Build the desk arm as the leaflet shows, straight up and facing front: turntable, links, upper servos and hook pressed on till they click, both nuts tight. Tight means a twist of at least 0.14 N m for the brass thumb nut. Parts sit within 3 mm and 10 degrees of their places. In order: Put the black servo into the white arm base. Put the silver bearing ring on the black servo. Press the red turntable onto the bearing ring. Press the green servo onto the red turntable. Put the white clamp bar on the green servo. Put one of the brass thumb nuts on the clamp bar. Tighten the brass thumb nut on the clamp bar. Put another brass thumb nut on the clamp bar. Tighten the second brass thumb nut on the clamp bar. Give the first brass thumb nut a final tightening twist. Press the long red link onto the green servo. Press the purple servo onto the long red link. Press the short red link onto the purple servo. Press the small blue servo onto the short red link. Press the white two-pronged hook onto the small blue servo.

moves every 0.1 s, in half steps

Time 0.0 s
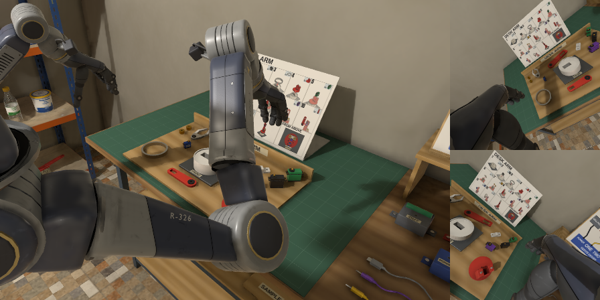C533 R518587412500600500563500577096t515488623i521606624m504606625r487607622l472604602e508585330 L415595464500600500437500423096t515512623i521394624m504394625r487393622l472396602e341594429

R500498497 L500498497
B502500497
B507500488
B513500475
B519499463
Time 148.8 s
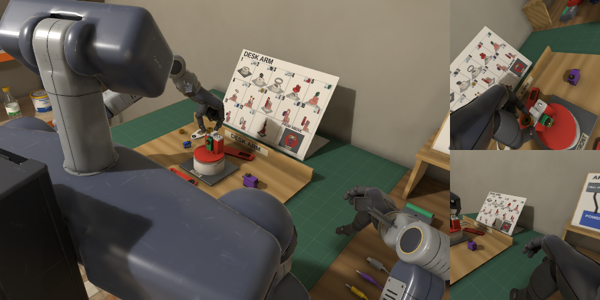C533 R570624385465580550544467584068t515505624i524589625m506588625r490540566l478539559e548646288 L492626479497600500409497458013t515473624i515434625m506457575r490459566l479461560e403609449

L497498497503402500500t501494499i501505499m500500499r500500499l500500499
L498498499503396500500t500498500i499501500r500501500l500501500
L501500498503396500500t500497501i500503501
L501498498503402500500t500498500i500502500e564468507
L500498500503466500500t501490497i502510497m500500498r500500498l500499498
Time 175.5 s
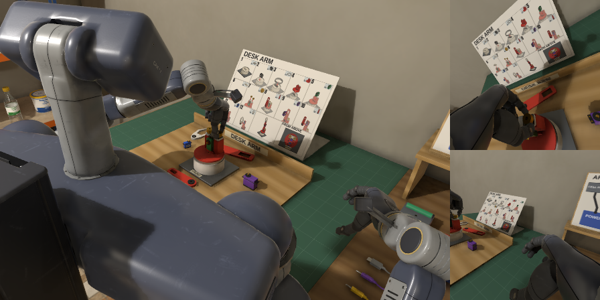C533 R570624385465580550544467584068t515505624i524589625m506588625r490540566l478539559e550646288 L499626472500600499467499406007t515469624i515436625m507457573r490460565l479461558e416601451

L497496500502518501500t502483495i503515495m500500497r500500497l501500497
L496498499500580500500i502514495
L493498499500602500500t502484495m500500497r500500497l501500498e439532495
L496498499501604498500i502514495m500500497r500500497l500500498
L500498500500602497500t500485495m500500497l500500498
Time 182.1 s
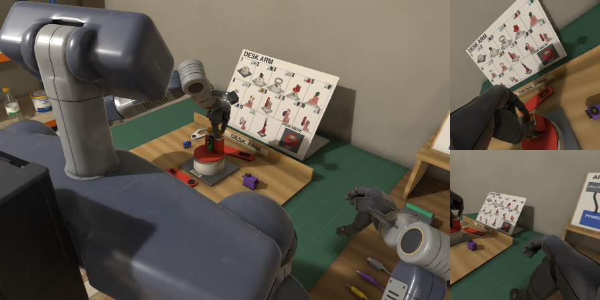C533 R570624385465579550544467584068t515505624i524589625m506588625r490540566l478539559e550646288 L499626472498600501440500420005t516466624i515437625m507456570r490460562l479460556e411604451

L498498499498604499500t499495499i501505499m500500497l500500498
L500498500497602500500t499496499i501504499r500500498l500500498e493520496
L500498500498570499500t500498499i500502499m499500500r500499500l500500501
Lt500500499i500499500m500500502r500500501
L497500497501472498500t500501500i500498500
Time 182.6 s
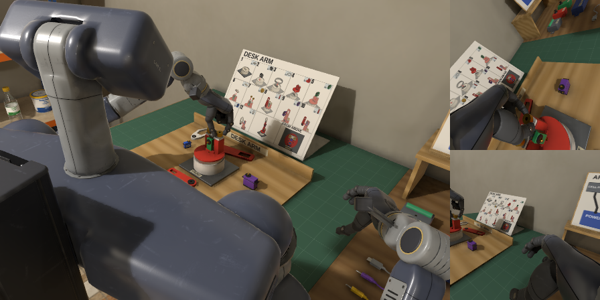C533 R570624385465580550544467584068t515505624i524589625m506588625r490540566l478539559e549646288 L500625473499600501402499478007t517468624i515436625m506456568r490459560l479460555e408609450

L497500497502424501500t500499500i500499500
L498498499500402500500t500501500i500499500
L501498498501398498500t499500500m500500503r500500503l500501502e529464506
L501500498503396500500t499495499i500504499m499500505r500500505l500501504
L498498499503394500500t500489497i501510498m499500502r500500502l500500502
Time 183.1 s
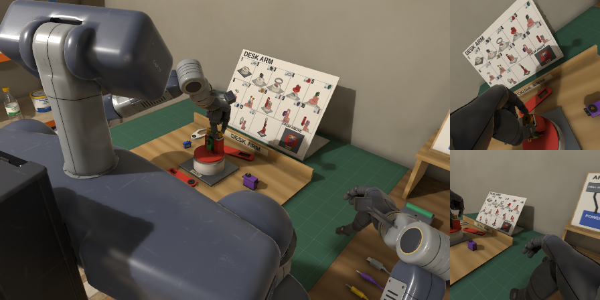C533 R570624384465580550544467584068t515505624i524589625m506588625r490540566l478539559e549646288 L500626472499600500453500412008t515469624i515435625m507456572r490460564l479461557e414602451

L498496499503450500500t501483494i502515495m500500497r500499498l500499498
L498498499502536501500t502483494i502515495m500500497r500500497l501500497e476504501
L496498499499588502500t503485495i502514495m500500497r500500497l501499498
L494498500499602502500t502486496i502513496m500500497r500500497l501499498e439530495
L497498500500604500500m500500497l500500498
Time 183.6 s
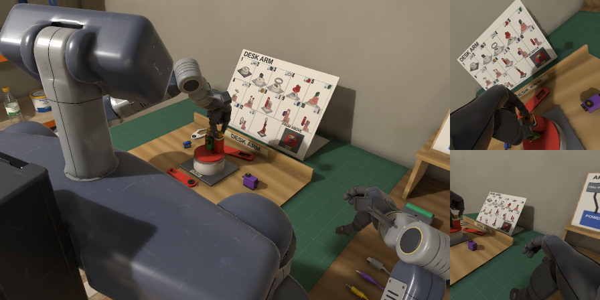C533 R569624385465580550544467584068t515505624i524589625m506588625r490540566l478539559e550646288 L499626472498600501430499429005t516466624i515437625m506456569r490460561l479459555e409605450

L498498499498602499500t500486496i502512496m500500497r500500497l500500498
L500498497498582499500t500492498i501507498m500500499r500500499l500500499
L500498500500542500500t500499500i500501500m500500501r500500501l500500501
L498498499500492500500t500501500i500499500m500500502
L497498497501442498500t500502500i500498500e489484501
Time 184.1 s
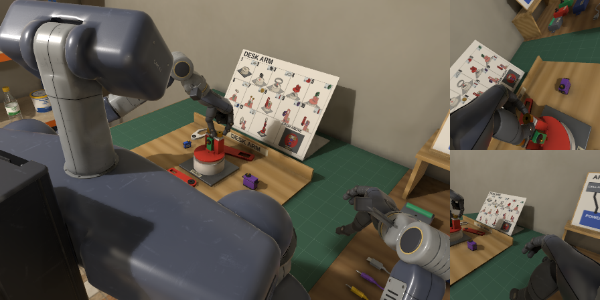C533 R570624385465580550544467584068t515505624i524589625m506588625r490540566l478539559e549646288 L500626472499600501404499473007t516468625i515436625m506456567r491460560l479460554e408609450

L498498499501410498500t500499499i500500499
L498498499501398498500t500499499
L500500497501396498500t500497499i500501500m500500506r499500506l500501505e547462506
L501500498501396498500t500491498i501506499m500500504r499500504l500501504
L500498500502422501500t501485496i502512497m500500499r500499500l501500500
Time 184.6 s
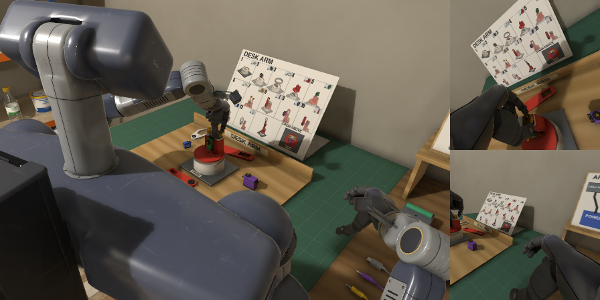C533 R570624385465580550544467584068t515505624i524589625m506588625r490540566l478539559e549646288 L500626472500600501464500407007t515468624i516436625m507457572r490460564l478461558e415601451

L498498499502500501500t502483495i502514496r500500497e500494500
L497498497499572502500r500500497
L493498499499600502500m500500497r500500497l500500498
L494498500500604500500t501486495i502515495m500500497l500500498
L500498500500604500500m500500497r500499497l500500498
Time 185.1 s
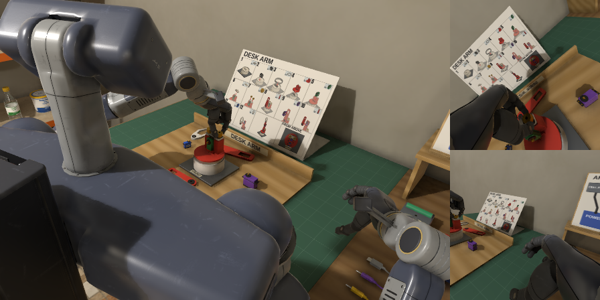C533 R569624385465580550544467584068t515505624i524589625m506588625r490540566l478539559e549646288 L499626472499600501422499438004t516466624i515437625m507456567r490460560l479460555e408605450

L500498500500594500500t500489497i502511497r500500498e498518499
L498498499498558499500t500496499i501503499m500500501r500500501l500500501
L498498499500514497500t500501500i500499500
L498500499500462500500t500502500i500498500
L497500497500418500500t500499500i499500500
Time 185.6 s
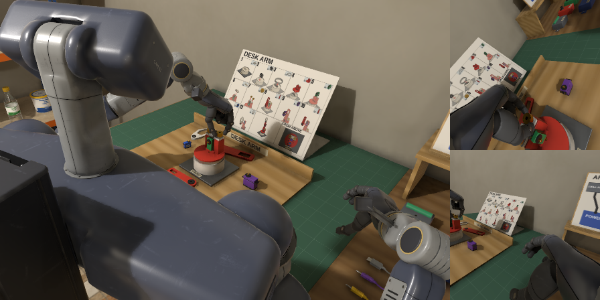C533 R570624385465580549544467584068t515505624i524589625m506588625r490540566l478539559e549646288 L499626473499600501406499466008t516468624i515435625m507456567r490459560l478460555e407608450

L500498497501400498500t500499500i500499500e512466505
L500498497503398500500t499500500i500498501m499500507r500500506l501501505
L500498500503396500500t500494498i501504499r500500505l501501504
L500498500501400498500t501487496i502511497m500500502r500500501l500500501e572466501
L498498499500466500500t502483494i502516495m500500497r500500497l501500497
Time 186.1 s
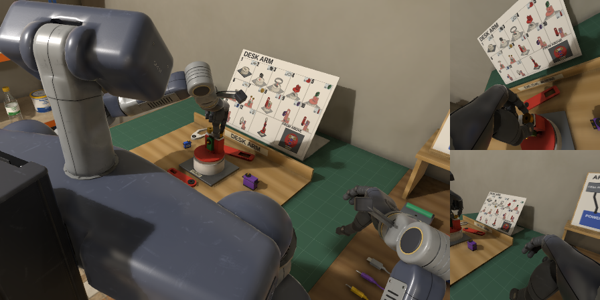C533 R570624385465580550544467584068t515505624i524589625m506588625r490540566l478539559e549646288 L500626472500600500474500403005t514467624i516436625m506457573r490459564l479461558e418599451

L498498499502550501500
L494498500500594503500m500500497r500500497l501499498e439528498
L494498500499604502500m500500497r500500497l500500498
L498498499498602499500t500486496m500500497l500500498
L501498498498600499500m500500497r500499497l500500498e490526497
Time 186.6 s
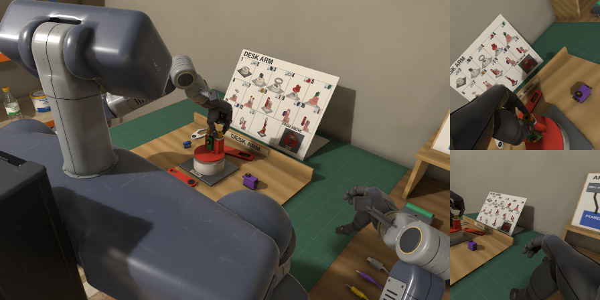C533 R569624385465580550544467584068t515505624i524589625m506588625r490540566l478539559e549646288 L499626472499600500415499448004t516465623i515436624m506457567r491460559l479461554e407606450

L500498500501574498500
L498498499501532498500m500499497l500499498
Lt500485495r499499498
hold
L498498499500500500500t500487495i502512496m500499499l500499499
Lt500494498i501506498
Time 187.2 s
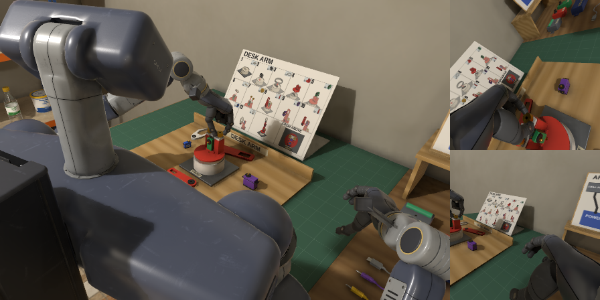C533 R570624385465580550544467584068t515505624i524589625m506588625r490540566l478539559e549646288 L500626473499600501402499478005t516466624i515436624m506455563r490458556l478459551e407608450

L497498497500502500500t500501500i500499500m500500501r501500501l500500501
L497498497500476500500t500502500i500498500m500501501l500501501
L498500499500432500500e503504500
L500500497500406500500t500499500i500501500
L500498497501398498500i500501500
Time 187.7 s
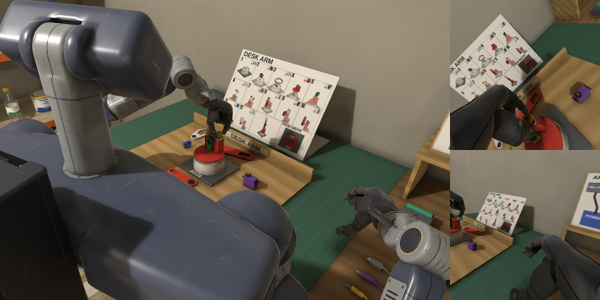C533 R569624385465580550544467584068t515505624i524589625m506588625r490540566l478539559e549646288 L499626472499600500426499432008t515469624i515435625m506456564r491458557l478460552e408607450

L498498499503396500500t500501500i500502501m500501511r499502509l501501507
L498498499502394501500i500502501
L500498500502434501500t499500500i500501500
L498498499502518501500t500493498i500505498m500499501r500499501e487500500
L494500500500582500500t501486496i502511496m500500497r500500497l500500498
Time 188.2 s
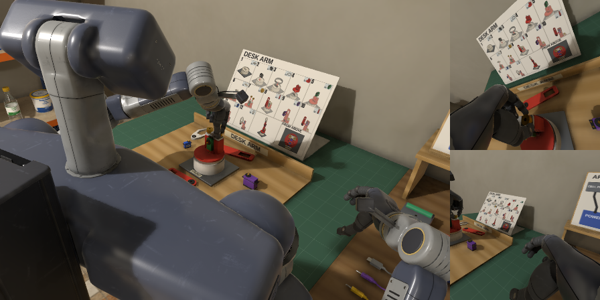C533 R570624384465579550544467584068t515505624i524589625m506588625r490540566l478539559e549646288 L500626472499600500457500410006t515468624i515437625m507457574r490460565l479461559e417602451

L492500501500602500500t501486496i502511497l501500497
L494498500500604500500t500485496i502512497m500500497r500500497
L499500502499606502500t500484495i502514495m500500497r500500497l501499498
L499500502500590500500t500491497i501509497m500500499r500500499l500500499e498514499
L497498500500550497500t500499499i500501499m500500501r500500501l500500501
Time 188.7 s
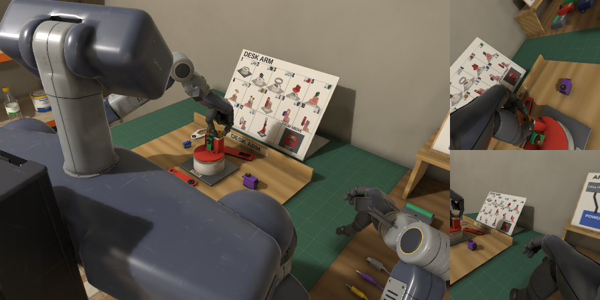C533 R570624385465580550544467584068t515505624i524589625m506588625r490540566l478539559e549646288 L500626472499600501403499476004t516466624i516438624m507457570r490460562l479460555e408610450

L497498500500500497500t500502500i500498500m500500502
L498500499500446500500i500498500
L498500499500412500500t500499500i500500501
L498498499501400498500i500501500e516466506
L498498499501396498500t499498500i499500500m500500503r500500503l500500503
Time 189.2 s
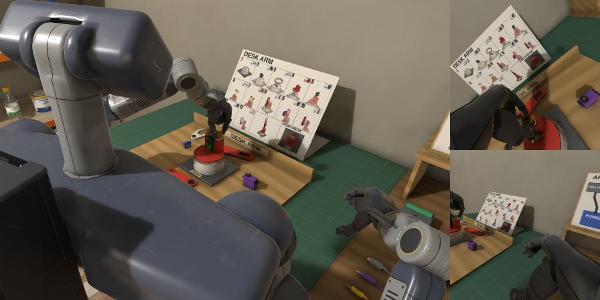C533 R570624384465580550544467584068t515505624i524589625m506588625r490540566l478539559e549646288 L499626472499600500437500423007t516468624i516436625m507457571r490460563l479461557e409606450

L500498497501396498500t500492498i501506498m500500501r500500501l500500501
L500498497503416500500t501485495i502512496m500500497r500499498l500499498
L500498500502492501500t503484495i502514496m500500497r500500497e507488501
L498498499499568502500m500500497r500500497e450512500
L494498498499600502500i502514496m500500497r500500497l500499498
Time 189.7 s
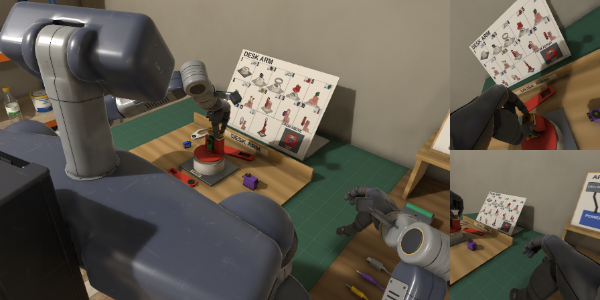C533 R570624385465579550544467584068t515505624i524589625m506588625r490540566l478539559e550646288 L500626472499600501445500417004t517466624i516436625m507457569r490460561l479460556e414602451

L496498499497604500500t501487496i502513496l500499498
L498498499497602500500t500486495i502514495m500500497r500500497l500499498e475528495
L501498498498596499500t499489496i501511496
L500498500500562497500t500496499i501504499m499500500r500499500
L498498499501520498500t500501500i500499500m500500502r500500502l500501501
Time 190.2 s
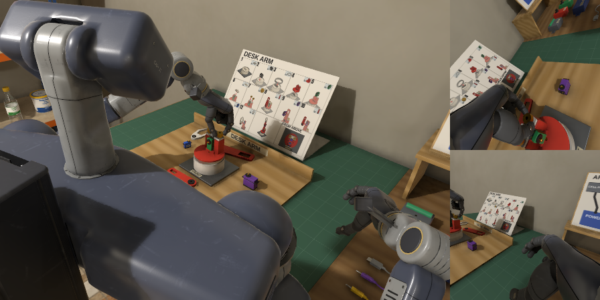C533 R570624385465580550544467584068t515505624i524589625m506588625r490540566l478539559e549646288 L500626473499600500402499478005t517467624i516436625m506457566r490459559l478459553e408609450

L497498497502466501500t500501500i500498501
L497500497500422500500t500499500l500500501e493478502
L498500499501402498500t500499500
L498498499503396500500t498501500m499500506r500500505l501501505
L501498498503396500500t498497499i500504499l501502505e559460505
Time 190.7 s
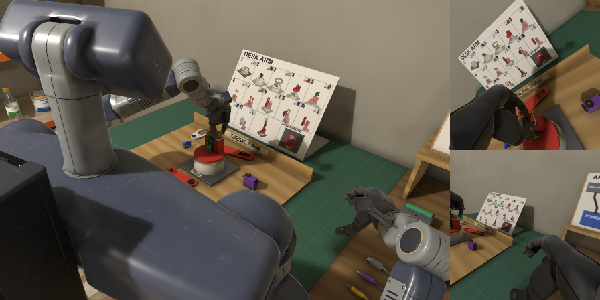C533 R570624384465580550544467584068t515505624i524589625m506588625r490540566l478539559e549646288 L499626472499600500446500416008t516469624i515434625m506457571r490460563l479460557e410604451

L501498498501398498500t499490497i501510497m500500502r500500502l501501502
L498498499501458498500t501484495i502515495m500500497r500500497l500500498
L497498500500544503500t503483495i502515495
L494498500500592503500m500500497r500500497l501500498e436524498
L496500499500604500500t502485495m500500497r500500497l501499498
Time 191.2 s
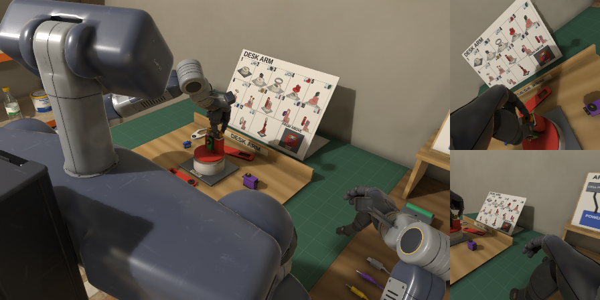C533 R569624385465580550544467584068t515505624i524589625m506588625r490540566l478539559e549646288 L499626472499600501435500424004t516466624i515437624m506457569r491460561l479460556e411603451

L497498497498604499500m500500497l501499498
L500498500497600500500t500485495m500500497r500500497l500500498
L500498500500576500500t500493498i501507498m500500499r500500499l500500499
L500498497501538498500t500501500i500501500m500500502r500500501l500500501
L497498497501488498500t500502500i500499500m500500502e494494500
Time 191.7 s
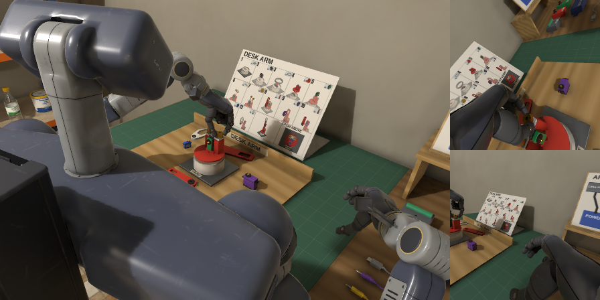C533 R570624385465580549544467584068t515505624i524589625m506588625r490540566l478539559e549646288 L500626472499600501403499477006t517468624i515436625m506457567r491460559l479460554e408609450

L497500497500438500500i500498500
L498500499500408500500t500499500i500499500
L498498499501398498500e522464505
L498498499503396500500t499496499i500502500m500500506r499500506l500501504
L500498500503394500500t500490497i501509498m500500504r499500503l500501503
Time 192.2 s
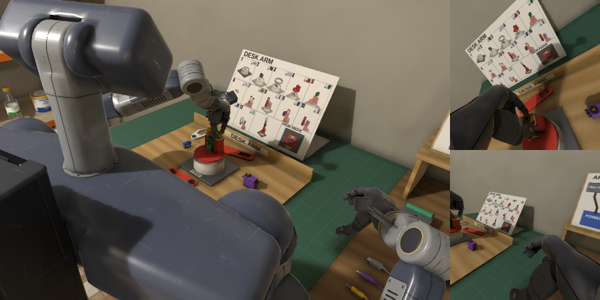C533 R570624384465580550544467584068t515505624i524589625m506588625r490540566l478539559e549646288 L499626472499600500457500410006t515468624i515435625m507457571r490460563l479460557e412602451

L500498500501428498500t501484495i502514496m500499499r500499499l500500499e557476501
L498498499500510500500i502514496m500500497r500500497
L497498497499578502500t503485495m500500497r500500497
L494498500499600502500t502485495i502514495m500500497r500500497l501499498e440530496
L496500499500604500500m500500497l501499498
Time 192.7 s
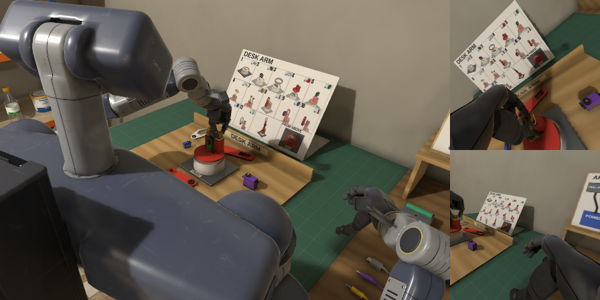C533 R569624385465580550544467584068t515505624i524589625m506588625r490540566l478539559e549646288 L499626472498600500427499432004t516466624i515437625m507457567r490460559l479460554e409603451

L498498499500602500500m500500497r500499497l500499498
L500498500498590499500t500489497i502510497r500500499l500500499e497520497
L501498498500554497500t500497499i500503499m500500501r500500501l500500501
L500498497501510498500t500501500i500499500
L497498497500456500500t500501500i500498500
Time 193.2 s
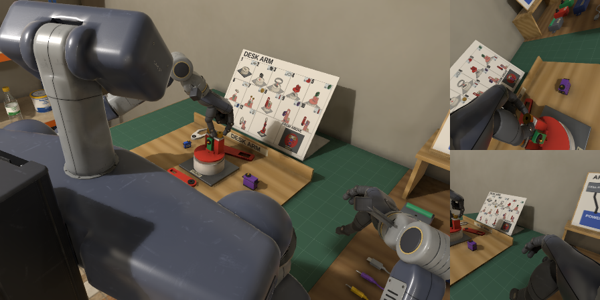C533 R570624385465580550544467584068t515505624i524589625m506588625r490540566l478539559e549646288 L500626472499600500404499472007t516468624i515436625m507457567r490459559l478459554e407608450

L497500497500416500500t500499500i500499500
L500500497503400500500
L500498500503396500500t499498500i500499501m499500507r500500507l500502506e542458507
L500498500501394498500t500492498i501506499m499500506r500500505l500502504
L498498499503404500500t501486496i502512497m500499501r500499501l500500501
